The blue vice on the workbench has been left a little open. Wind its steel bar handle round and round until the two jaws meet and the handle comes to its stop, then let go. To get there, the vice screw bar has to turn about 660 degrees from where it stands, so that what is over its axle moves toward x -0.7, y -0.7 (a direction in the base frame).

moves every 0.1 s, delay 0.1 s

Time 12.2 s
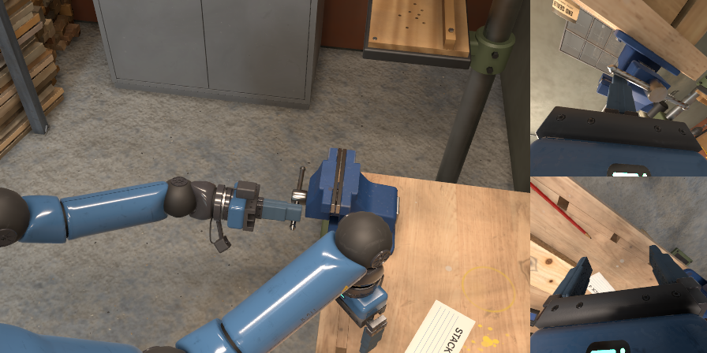C549 R531727370500600500442500582094e466692330 L516732430599507488509534594000e389702405

L476494504500500500540
L466494504500500500540
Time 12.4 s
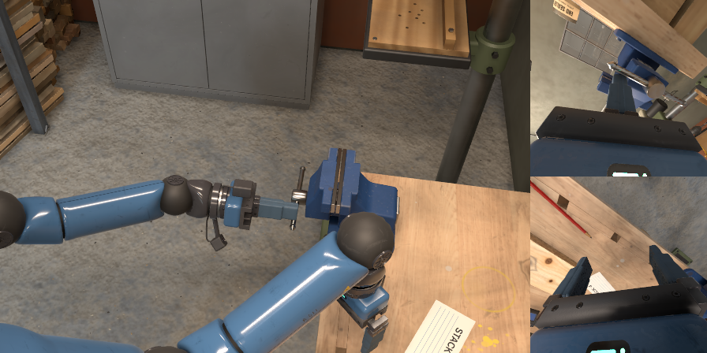C549 R532727370500600500442500582094e466692330 L513731431599507488509534594000e386703404

L460494504500500500540
L459496504500500500540
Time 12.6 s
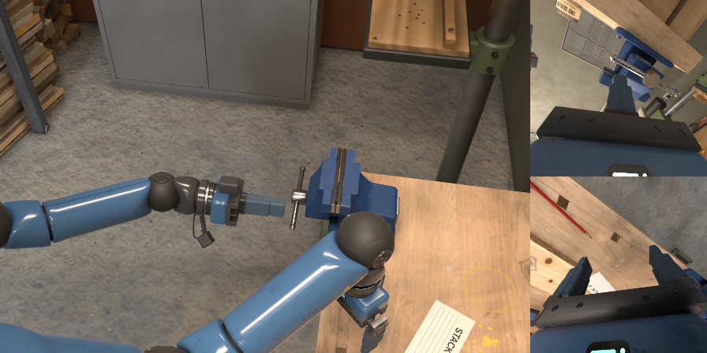C549 R532727370500600500442500582094e466692330 L506730432599507488509534594002e380705402

R500500500 L462497504500500499540
L469498504500500499540
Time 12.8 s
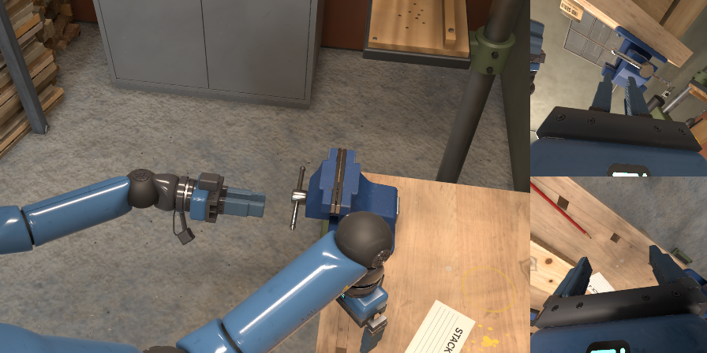C549 R531727370500600500442500582094e466692330 L497729433599508488508534594031e372706399

L478498503500500500540
L487498502500500500534
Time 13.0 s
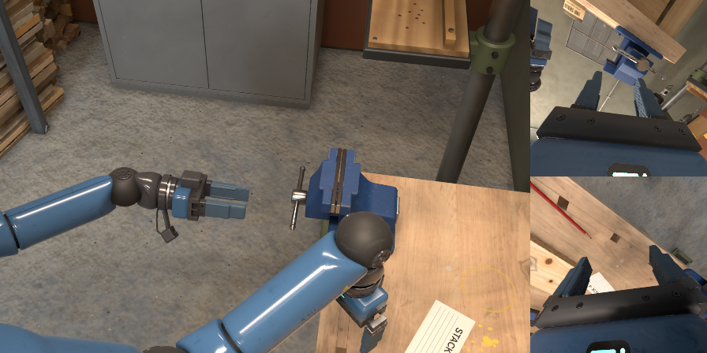C549 R531727370500600500442500582094e466692330 L489729434599507488509534594059e367707396

L494499500
L498500500
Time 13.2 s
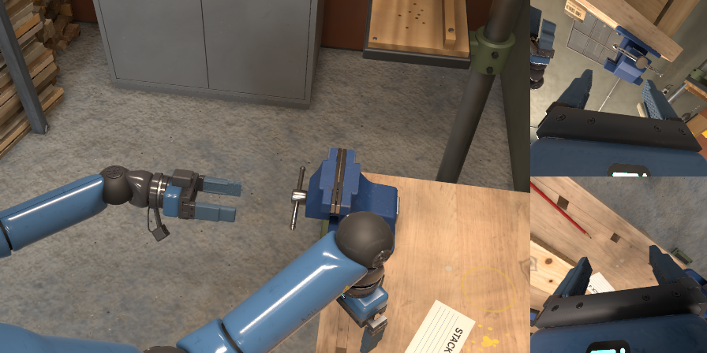C549 R531727370500600500442500582094e466692330 L486728434599507488509534594088e365707395

hold
L500500500
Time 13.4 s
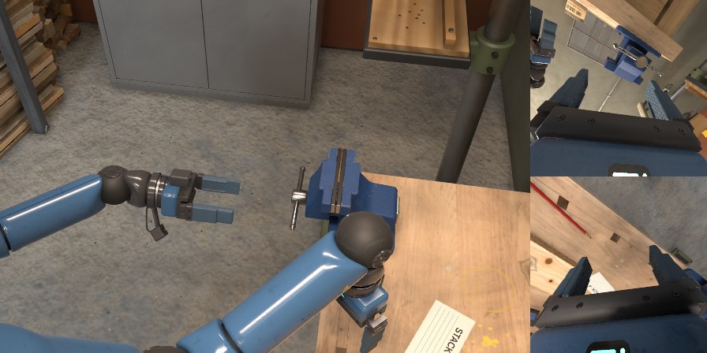C549 R531727370500600500442500582094e466692330 L485728434599507488509534594093e365707395

hold
hold
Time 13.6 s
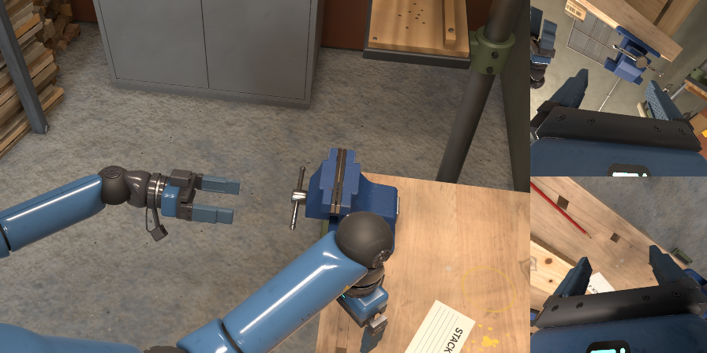C549 R532727370500600500442500582094e466692330 L485728434599507488509534594093e365707395

hold
hold
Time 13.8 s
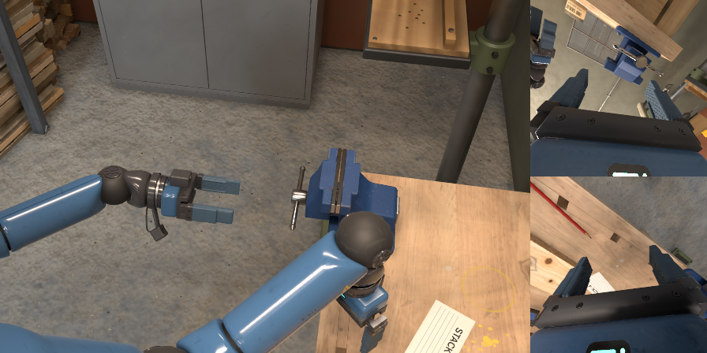C549 R532727370500600500442500582094e466692330 L485728434599507488509534594093e365707395

hold
hold
